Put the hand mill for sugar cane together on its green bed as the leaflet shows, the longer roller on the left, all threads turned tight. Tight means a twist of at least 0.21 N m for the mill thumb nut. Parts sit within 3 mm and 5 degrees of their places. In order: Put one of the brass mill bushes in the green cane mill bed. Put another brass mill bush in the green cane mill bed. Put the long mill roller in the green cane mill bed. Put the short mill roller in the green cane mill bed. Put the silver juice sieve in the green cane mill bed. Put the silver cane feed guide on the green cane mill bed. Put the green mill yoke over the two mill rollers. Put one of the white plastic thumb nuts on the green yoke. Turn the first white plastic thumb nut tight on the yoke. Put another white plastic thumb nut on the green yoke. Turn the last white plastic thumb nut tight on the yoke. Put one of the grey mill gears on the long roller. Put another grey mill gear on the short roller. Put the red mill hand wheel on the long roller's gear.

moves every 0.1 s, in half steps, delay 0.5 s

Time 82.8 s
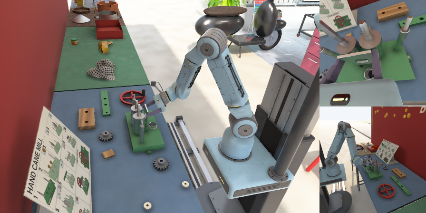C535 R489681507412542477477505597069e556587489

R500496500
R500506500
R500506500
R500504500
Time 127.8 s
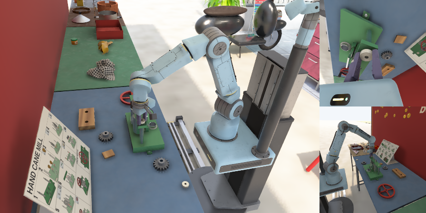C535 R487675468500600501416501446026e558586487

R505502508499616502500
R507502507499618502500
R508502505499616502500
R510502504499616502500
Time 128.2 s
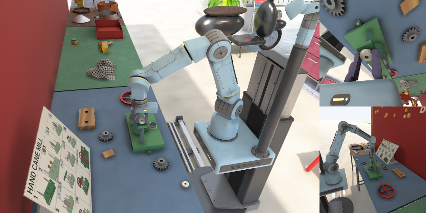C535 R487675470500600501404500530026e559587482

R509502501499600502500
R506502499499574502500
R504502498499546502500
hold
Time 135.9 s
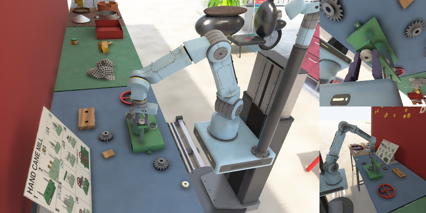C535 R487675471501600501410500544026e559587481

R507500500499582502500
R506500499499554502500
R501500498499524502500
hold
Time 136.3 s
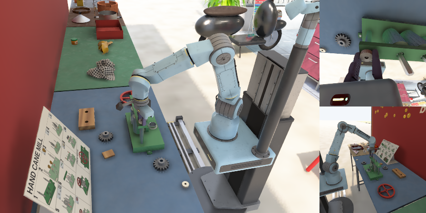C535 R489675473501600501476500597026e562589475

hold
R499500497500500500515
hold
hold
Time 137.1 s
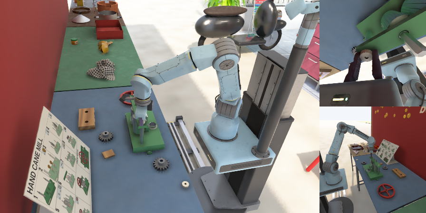C535 R490675473501600501510499600040e564590470

R500500504
R499500509500488500500
R496502507500464500500
R489500503501436498500
R483500497501408498500
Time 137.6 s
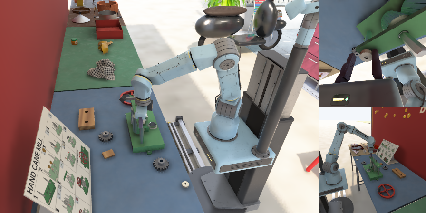C535 R490675473500600500509500600042e565590470

R484500492500392500500
R485500490502386501500
R487498487502382501500
R490500482500382500500
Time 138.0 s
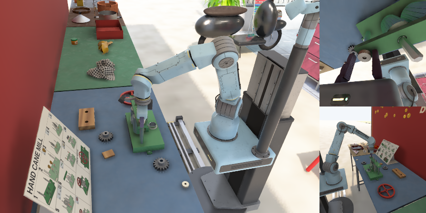C535 R489675474501600501483500599042e563589473

R495500482501384498500
R498500480503384499500
R503500480500386500500
R507500481500384500500
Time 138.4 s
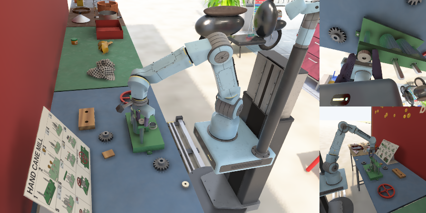C535 R486675471500600501410499544042e559588480

R510500485502384501500
R513500487503386499500
R515500491501384498500
R518500495500388500500
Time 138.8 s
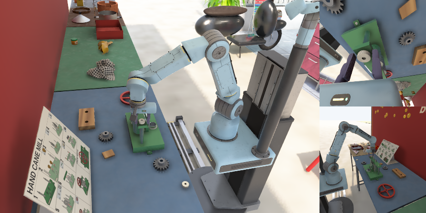C535 R486675467499600500409500459042e557587485

R518500497502390501500
R519500500502388501500
R518500504501390498500
R517500511501392498500
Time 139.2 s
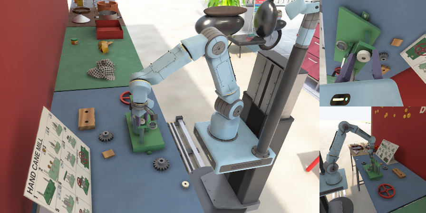C535 R488675465500600500462500407042e556586490

R514500511500392500500
R510500514502392501500
R509500515502394501500
R504500517500398500500
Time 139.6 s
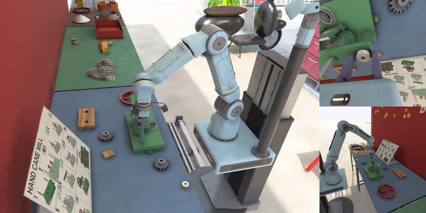C535 R492675465500600500542500409042e557584495

R501500517500398500500
R498500518502400501500
R495500516502400501500
R493500515501404498500
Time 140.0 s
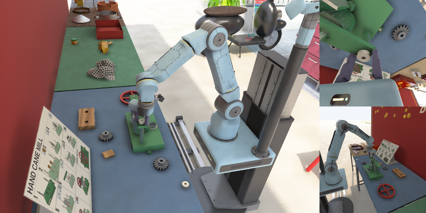C535 R495675468500600500595500468042e558583501

R493500512501422498500
R493500507500442500491
R492500497500470500500
R491500492500492500475
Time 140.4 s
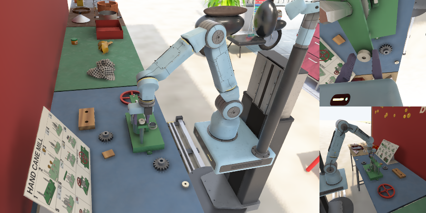C535 R494675471500600500591500542042e557583505

hold
hold
hold
R499500497500508500500
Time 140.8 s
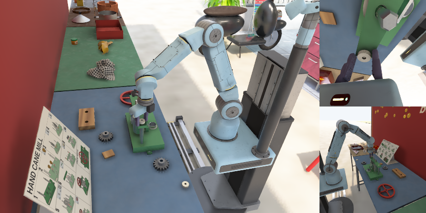C535 R493675472501600500564500577030e555583508

R500500496500530500500
R501500494500556500500
R504500490499580502500
R503500488499598502500
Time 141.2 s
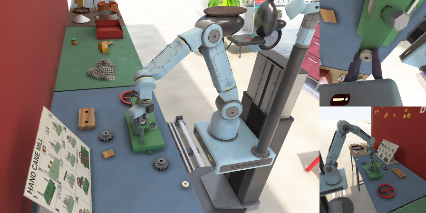C535 R492675472501600500564500577027e554584507

R501500487497608501500
R500500486497610501500
R497500486499606502500
R494500487499608502500
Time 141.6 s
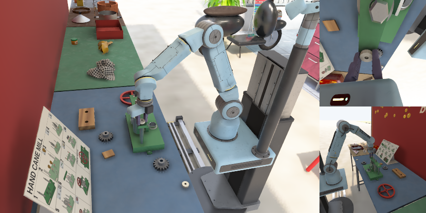C535 R493675471501600500592499540027e555583505

R493500489499606502500
R490500489499606502500
R489500491499610502500
R487500494499612502500
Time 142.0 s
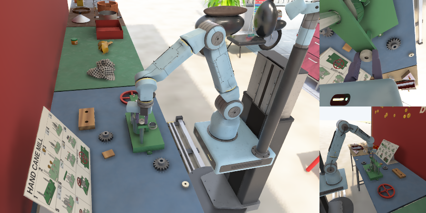C535 R493675468501600500592499462027e556583501

R486500496499612502500e504506472
R487500499499614502500e505506470
R487500501497614501500
R488500504497610501500
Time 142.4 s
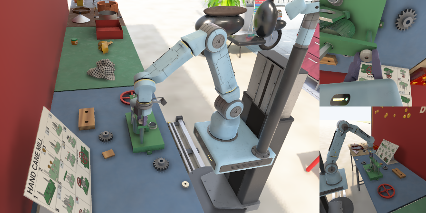C535 R492675467500600500547500412027e557584496

R490500505497610501500
R490500508497614501500
R494500510499618502500
R495500511498616503500
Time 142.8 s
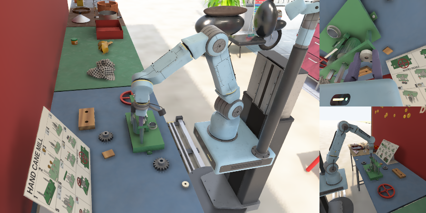C535 R489675466500600500456500410027e557585491

R498500511498614503500
R503500511499616502500
R504500509499616502500
R506500509499618502500
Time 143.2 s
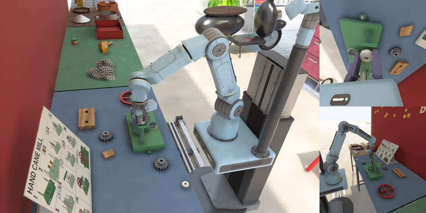C535 R487676468500600501407501464027e557587486

R509500508499618502500
R511500505499616502500
R511500502499610502500
R510500499499590502500
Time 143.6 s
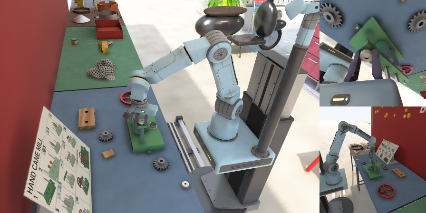C535 R487676471501600501418500557027e559588480

R506500499499566502500
R504500498499534502500
hold
R499500497
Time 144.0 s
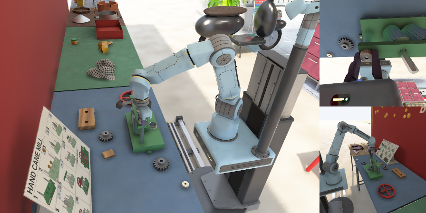C535 R489676473501600501478499598027e563589474

hold
R499500497500500500514
hold
hold
